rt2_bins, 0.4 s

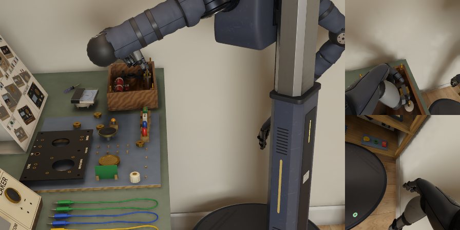R 71 -265 533, -33 -3 -94, 94 7 -34, 96, tips 15 -12 123, 21 106 124, 4 106 125, -13 107 122, -28 104 102. L 441 63 897, -40 -34 -85, -65 76 1, 21, tips 14 -23 124, 14 -72 125, 7 -45 63, -10 -44 56, -22 -42 51. Base. Camera -801 1582 1658, 54 -72 -44, -81 -58 -4

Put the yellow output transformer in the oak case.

0 128 128 128 128 128 128 0 128 128 128 128 128 128 128 128 128 128 128 128 128 128 128 128 129 155 128 128 128 191 128 126 128 128 128 128 128 129 132 128 128 130 128 129 129 128 128 128
